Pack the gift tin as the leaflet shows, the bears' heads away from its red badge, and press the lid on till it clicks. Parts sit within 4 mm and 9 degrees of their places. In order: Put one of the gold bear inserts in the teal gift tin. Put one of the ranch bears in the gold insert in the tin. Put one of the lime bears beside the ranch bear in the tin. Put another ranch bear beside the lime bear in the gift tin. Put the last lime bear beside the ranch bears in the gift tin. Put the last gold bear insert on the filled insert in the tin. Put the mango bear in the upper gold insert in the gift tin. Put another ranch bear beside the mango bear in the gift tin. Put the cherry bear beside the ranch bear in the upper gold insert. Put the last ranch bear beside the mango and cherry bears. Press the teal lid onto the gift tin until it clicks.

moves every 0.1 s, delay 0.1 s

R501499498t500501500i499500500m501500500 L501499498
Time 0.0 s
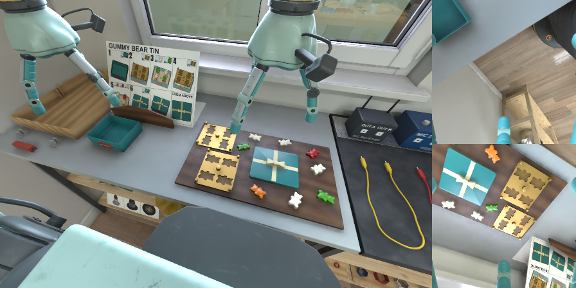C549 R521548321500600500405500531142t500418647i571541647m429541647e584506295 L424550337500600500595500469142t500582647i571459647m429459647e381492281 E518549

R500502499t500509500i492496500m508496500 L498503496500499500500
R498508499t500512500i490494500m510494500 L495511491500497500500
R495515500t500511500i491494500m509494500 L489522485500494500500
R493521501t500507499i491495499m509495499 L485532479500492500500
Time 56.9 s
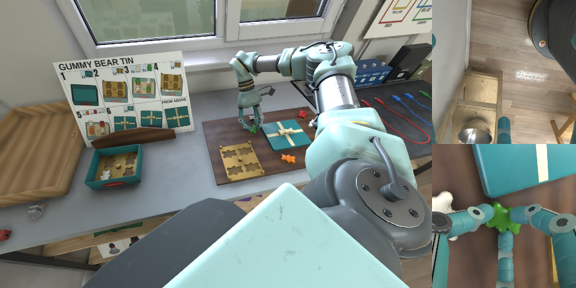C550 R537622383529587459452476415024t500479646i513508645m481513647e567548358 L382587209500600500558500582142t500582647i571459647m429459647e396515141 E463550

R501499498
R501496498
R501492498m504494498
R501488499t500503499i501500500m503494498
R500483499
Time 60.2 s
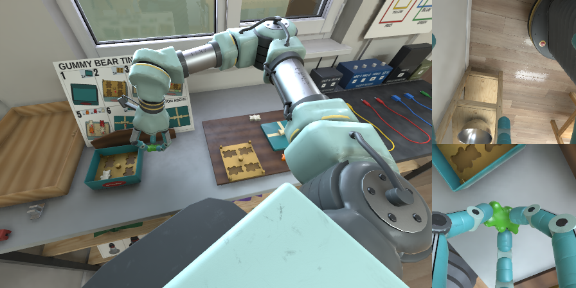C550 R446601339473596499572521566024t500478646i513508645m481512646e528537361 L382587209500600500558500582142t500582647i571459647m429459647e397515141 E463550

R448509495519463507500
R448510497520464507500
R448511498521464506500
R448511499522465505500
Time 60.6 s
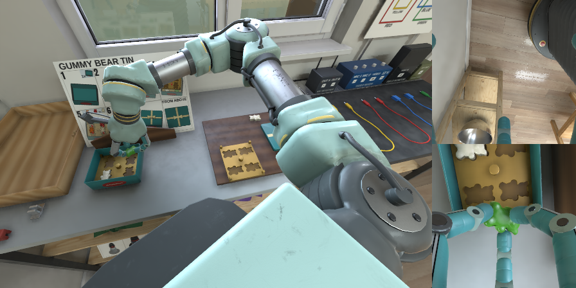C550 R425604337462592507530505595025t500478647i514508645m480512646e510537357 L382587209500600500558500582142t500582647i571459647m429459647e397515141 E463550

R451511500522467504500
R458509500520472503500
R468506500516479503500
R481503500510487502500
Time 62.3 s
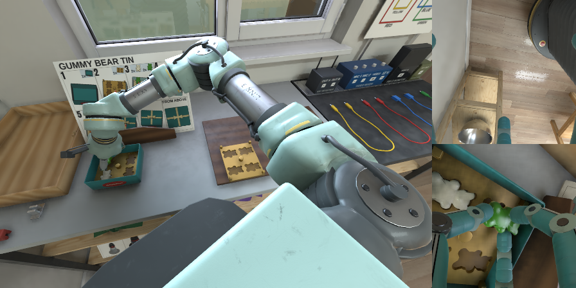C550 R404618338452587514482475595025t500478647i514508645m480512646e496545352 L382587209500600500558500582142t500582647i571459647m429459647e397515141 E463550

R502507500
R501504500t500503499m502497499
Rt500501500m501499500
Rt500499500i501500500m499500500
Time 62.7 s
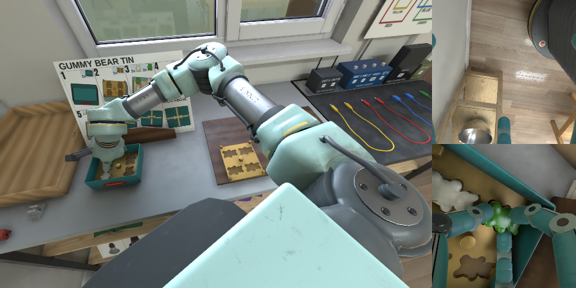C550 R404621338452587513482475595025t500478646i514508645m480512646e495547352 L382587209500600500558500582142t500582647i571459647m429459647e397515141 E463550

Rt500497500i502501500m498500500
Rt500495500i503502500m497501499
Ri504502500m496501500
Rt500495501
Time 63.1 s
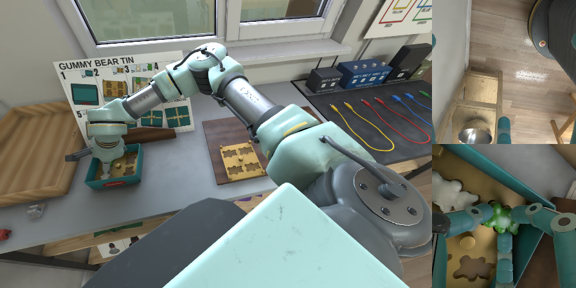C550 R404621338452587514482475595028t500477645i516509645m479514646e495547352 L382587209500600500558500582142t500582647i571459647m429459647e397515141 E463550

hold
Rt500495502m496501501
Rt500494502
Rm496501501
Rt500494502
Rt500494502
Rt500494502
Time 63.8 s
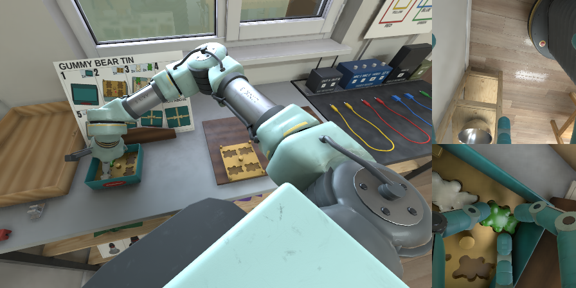C550 R404620338452587513482475595034t500474646i518510645m476514646e495547352 L382587209500600500558500582142t500582647i571459647m429459647e397515141 E463550

Rt500494502
Rt500494502
hold
R502500500t500493502
R502497499
R502492499
R502486499m500500501
R501479500t500499500m503499500
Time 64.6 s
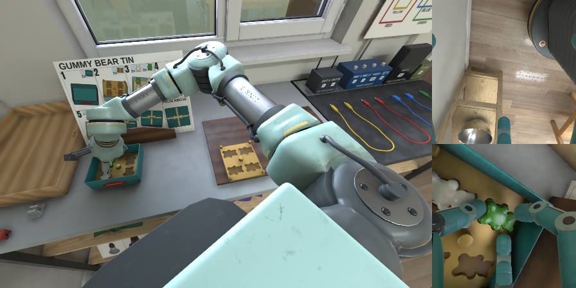C550 R404619338452587513482475595039t500468648i518510645m474515647e496545352 L382587209500600500558500582142t500582647i571459647m429459647e397515141 E463550

R502472500t500504499i503502501
R503467499t500498499i510506502m496502500
R504463500501501501500i510506502m494503500
R509460503501503501500i508505501
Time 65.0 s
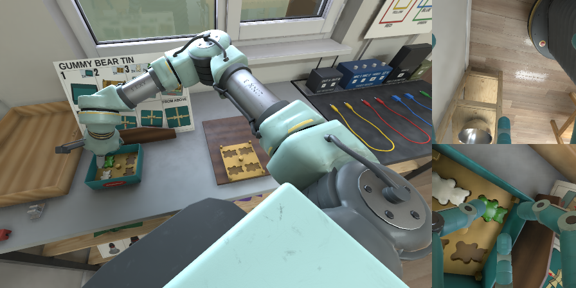C550 R404609338452587514482475595047t500467647i526514646m473516647e497539352 L382587209500600500558500582142t500582647i571459647m429459647e397515141 E463550

R521458508501505501500
R535459514500506500500
R549468519500506500500
R558478522500506501500
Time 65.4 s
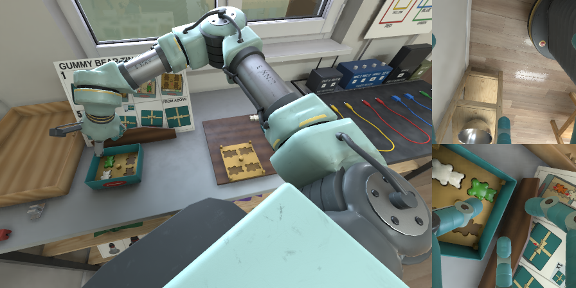C550 R414596342452586518488474596052t500466647i530517647m470517647e507529355 L382587209500600500558499582142t500582647i571459647m429459647e397515141 E463550

R562487524501506501500
R563492525501506501500
R562495525501506500500
R563497525500506500500e561498505
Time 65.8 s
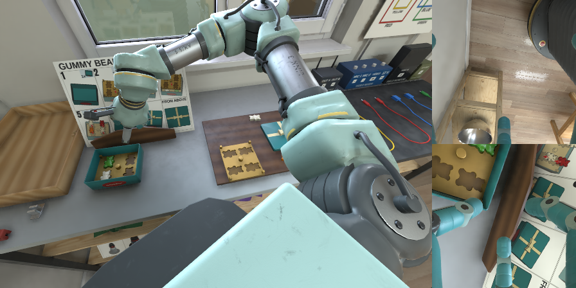C550 R434592351452585522496473596053t500466647i530517647m470517647e528527359 L382587209500600500558500582142t500582647i571459647m429459647e397515141 E463550

R563498525501506500500
R563498525501506501500
R563499525501506501500
R563499524500507501500
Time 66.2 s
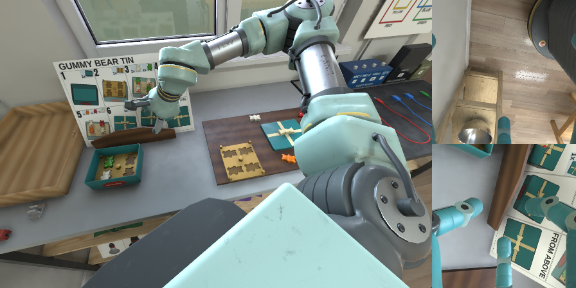C550 R455592360453584526503472596053t500466647i530517647m470517647e550528360 L382587209500600500558500582142t500582647i571459647m429459647e397515141 E463550

R563499525500507501500
R563499525501506501500
R563499525501506501500
R563500524501506501500
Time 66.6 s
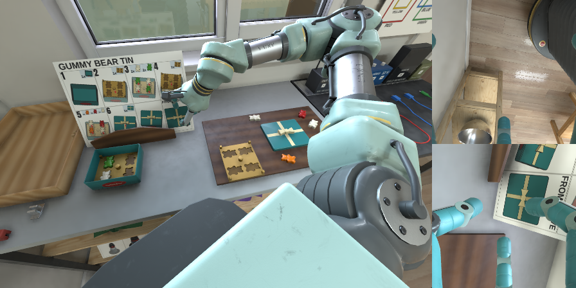C550 R476592369454584530510471595053t500466647i530517647m470517647e573533354 L382587209500600500558500582142t500582647i571459647m429459647e396515141 E463550

R563501524501506501500
R563502524501506501500
R562504525501506501500
R562508525501507501500
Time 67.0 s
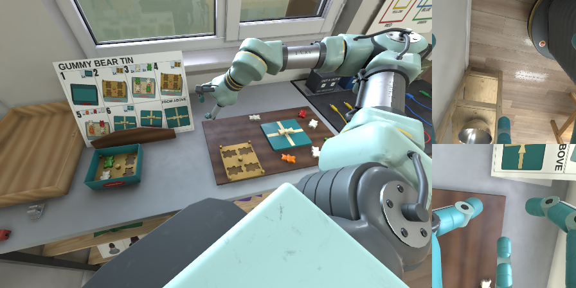C550 R497593377455583534517471594053t500466647i530517647m470517647e593541344 L382587209500600500558500582142t500582647i571459647m429459647e396515141 E463550

R561513524501507501500
R560517524501506501500
R558522523501506502500
R556526522501506502500
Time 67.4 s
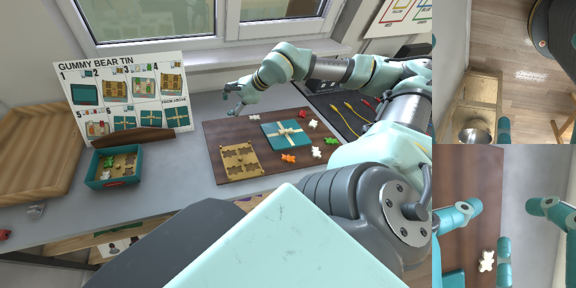C550 R517598386456581538525470592053t500466647i530517647m470517647e606549332 L382587209500600500558500582142t500582647i571459647m429459647e396515141 E463550

R554529521501506502500e522520471
R550530519501506501500e517519475
R542526516501505501500
R531520512501504501500
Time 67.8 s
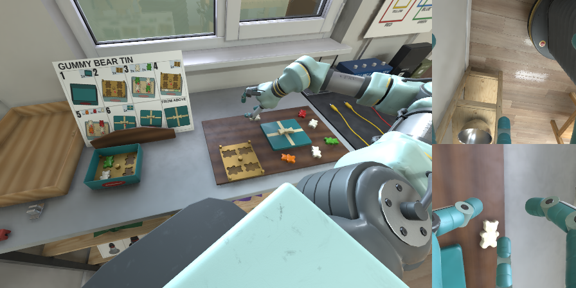C550 R534608393457580542531470590053t500466647i530517647m470517647e613556323 L382586209500600500558500582142t500582647i571459647m429459647e396515141 E463550

R518512506
hold
hold
hold
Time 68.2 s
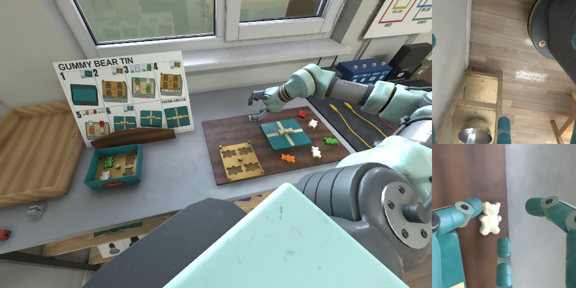C550 R539612395457580543533470589053t500466647i530517647m470517647e614557321 L382587209500600500558500582142t500582647i571459647m429459647e396515141 E463550

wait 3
R500498499
hold
hold
R501501503
R503505507
R505511510
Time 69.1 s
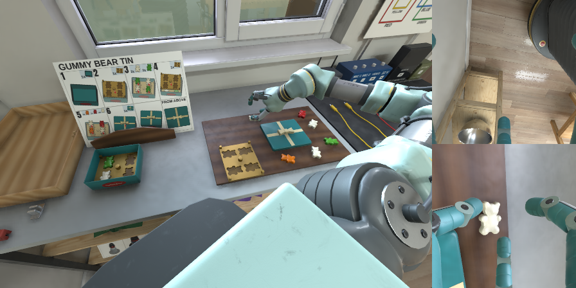C550 R539613396457580543533470589053t500466647i530517647m470517647e614557322 L382587209500600500558500582142t500582647i571459647m429459647e396515141 E463550

R505515510
R504515507e496492508
R502514503500499500500
R501510500
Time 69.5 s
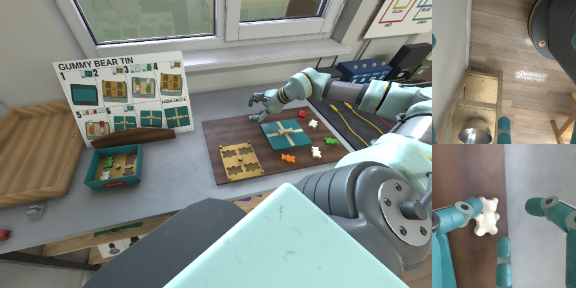C550 R540618399457580542533470590053t500466647i530517647m470517647e612555324 L382587209500600500558500582142t500582647i571459647m429459647e396515141 E463550

R500507499
R501504499
R501503499t500505500i496498500m505497500
R501502499t500506500
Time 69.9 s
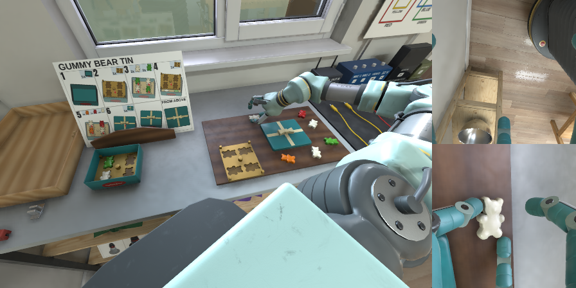C550 R540620399457580542532470590050t500467647i529517647m471517647e612554325 L382587209500600500558500582142t500582647i571459647m429459647e396515141 E463550

Rt500506500i496498500m505497500
R500501500t500506500i496497500m505497500
Rt500500499i496497500m501499500
Rt500502499i498499500m502498499
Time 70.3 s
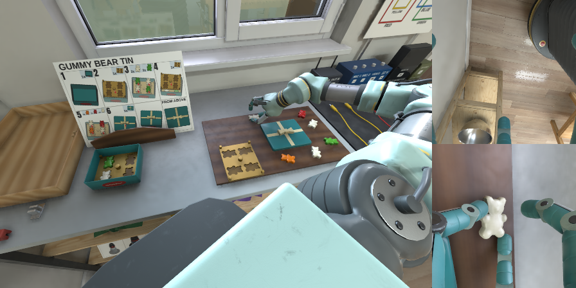C550 R540621399457580542532470590040t500472647i524513647m475516648e612554325 L382587209500600500558500582142t500582647i571459647m429459647e396515142 E463550

Rt500505498i496498498m506495497
hold
Rm506494498
Rm505494498
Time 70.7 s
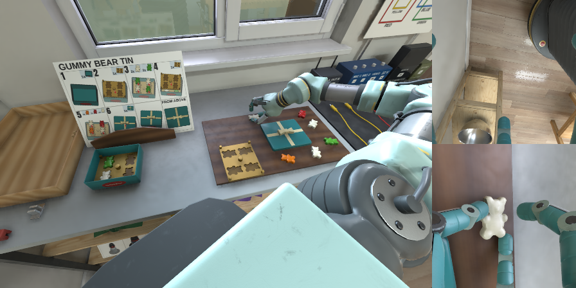C550 R540621399457580542532470590037t500473646i520511645m476516647e612554325 L382587209500600500558500582142t500582647i571459647m429459647e396515141 E463550

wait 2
R501498499
R501495499
R501491499
R500487499t500504499m503493498
R500483499
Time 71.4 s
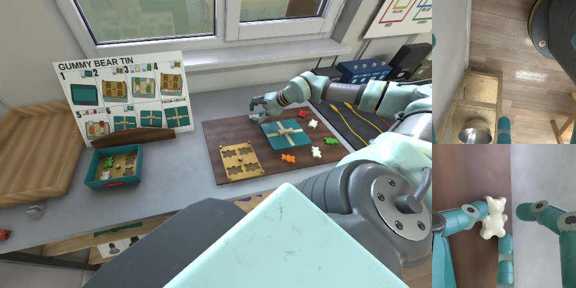C550 R540619399457580542533470590037t500473646i520511645m476516647e612554324 L382587209500600500558500582142t500582647i571459647m429459647e396515141 E463550

R500479499500501500500
R499471499499504499500
R496464497498507499500
R489453494497512499500
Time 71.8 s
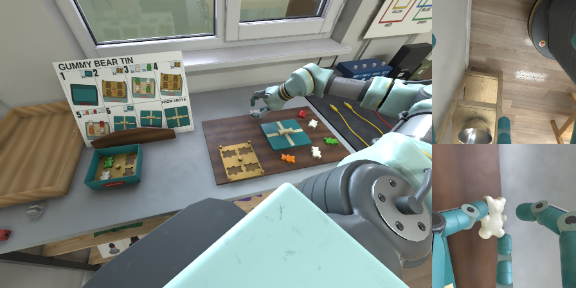C550 R540610399459581543536471589037t500472647i520511645m475515647e613554324 L382587209500600500558500582142t500582647i571459647m429459647e396515141 E463550

R480447490496515498500
R466451483495518498500
R454462478495519498500
R445475473496519498500
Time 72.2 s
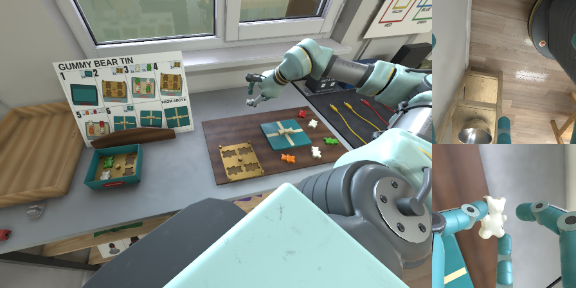C550 R530595395469584545551474582037t500472647i520511645m475515647e608550330 L382587209500600500558500582142t500582647i571459647m429459647e395515141 E463550

R441485471496519498500
R439491470497519498500e445471547
R438494470497519498500
R438495470498519498500
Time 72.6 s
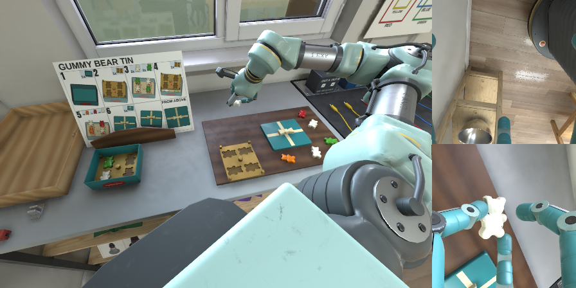C550 R510591385482586547568476570037t500472647i520511645m475515647e590541346 L382587209500600500558500582142t500582647i571459647m429459647e396515141 E463550

R438496470498519499500t500505499
R438498469499519499500m505494498
R438498470500520499500
R439499470500520499500
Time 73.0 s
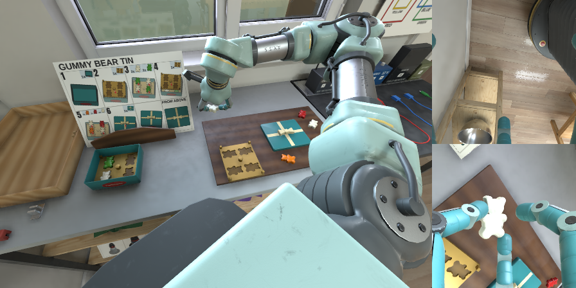C550 R490591375494587549581476553037t500472647i520511645m475515647e562532358 L382587209500600500558500582142t500582647i571459647m429459647e396515141 E463550

R439499470500519499500
R439499469501519499500
R438500469501519499500m504495498
R439502470502519499500
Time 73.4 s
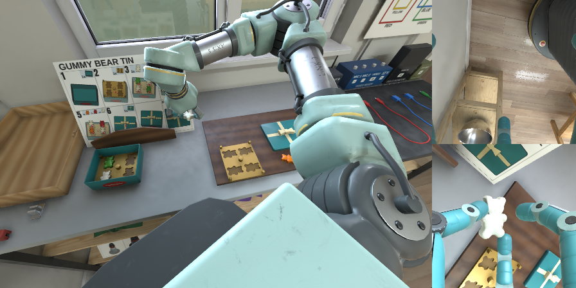C550 R469591365507587549591474533037t500472647i520511645m475515647e530528360 L382587209500600500558500582142t500582647i571459647m429459647e397515141 E463550

R439505471503519499500
R440509471503519499500
R441513471504519499500e417505467
R442518472504518499500e421510462
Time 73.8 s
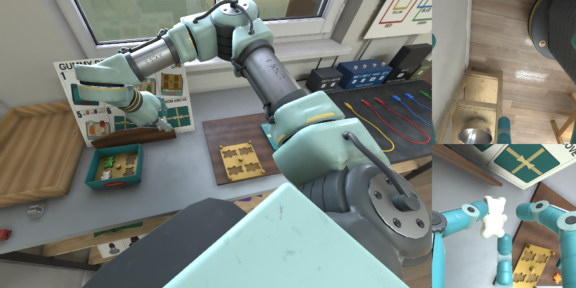C550 R449594355520585549595471510037t500472647i520511645m475515647e501528352 L382587209500600500558500582142t500582647i571459647m429459647e397515141 E463550

R443522473505518499500e425517457
R446526474505517500500e430527455
R450528476505517500500
R459526479505514500500
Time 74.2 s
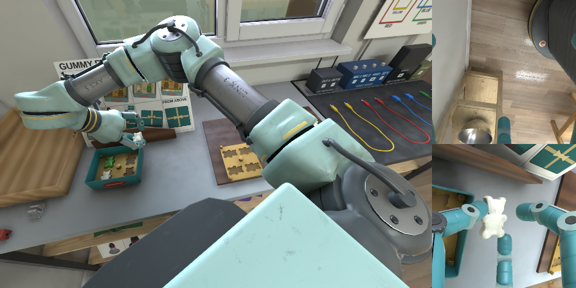C550 R430602347532582548595470488037t500472647i520511645m475515647e477535337 L382587209500600500558500582142t500582647i571459647m429459647e397515141 E463550

R469521484504511500500
R482513491503507500500
hold
R499501499
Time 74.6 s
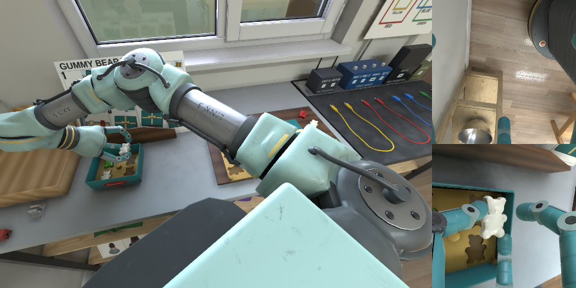C550 R421608343538580547592470477037t500472647i520511645m475515647e467542327 L383587209500600500558500582142t500582647i571459647m429459647e397515141 E463550

hold
hold
hold
hold
hold
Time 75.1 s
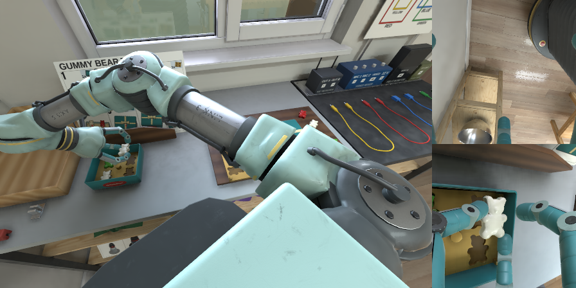C550 R421608343537580547593470477037t500472647i520511645m475515647e466542327 L383587209500600500558500582142t500582647i571459647m429459647e397515141 E463550

R503499500
hold
hold
hold
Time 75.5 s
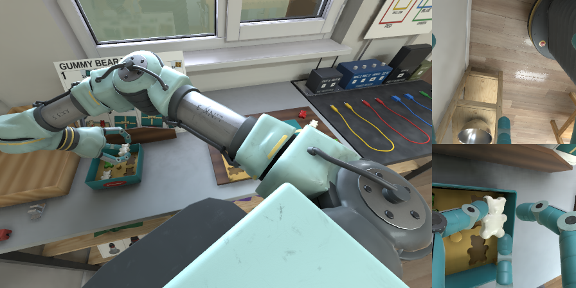C550 R421608343537580548593470477037t500472647i520511645m475515647e466542327 L383587209500600500558500582142t500582647i571459647m429459647e397515141 E463550

hold
R503504500500498500500
R504510499500496500500
R504516500500496500500
R503519500
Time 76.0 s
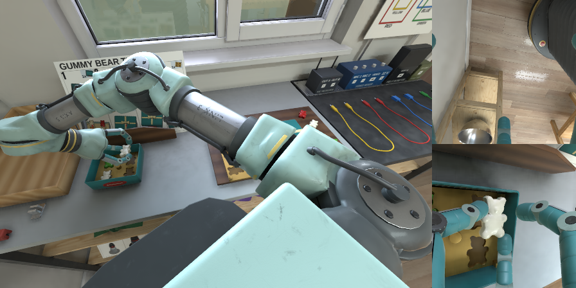C550 R422611343536580549593470480037t500472647i520511645m475515647e467543328 L383587209500600500558500582142t500582647i571459647m429459647e397515141 E463550

R502519500
R501517500
R501513499
R501510500
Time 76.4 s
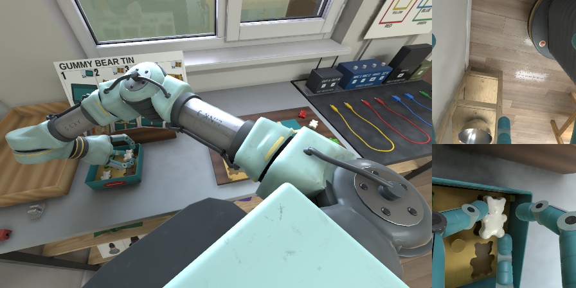C550 R422618343536580549593470481037t500472647i520511645m475515647e467548328 L383587209500600500558500582142t500582647i571459647m429459647e397515141 E463550

R502507500
R502505500t500504498m503496499
Rt500501500m501499500
R502499500t500499500i501500500m499500500
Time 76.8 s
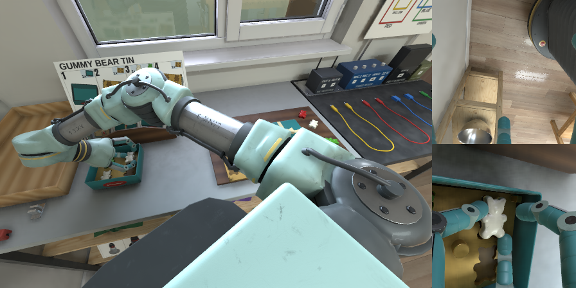C550 R422620343536580549593470481037t500472647i520511645m475516647e466550328 L383587209500600500558500582142t500582647i571459647m429459647e397515141 E463550

Rt500498500i502501500m498501500
Rt500496500i504502500m497501499
Rt500496500i504502500m497501500
Rt500496500m498501500
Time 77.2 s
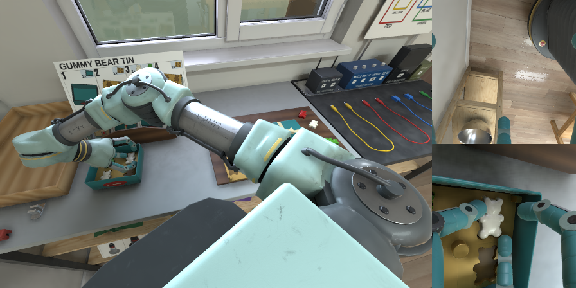C550 R422620343536580549593470481044t500469647i523513645m472517647e467550328 L383587209500600500558500582142t500582647i571459647m429459647e397515141 E463550

Rm500500501
Rt500497500m501500500
hold
Rt500498501
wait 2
R502496499
R502492500
R501487500
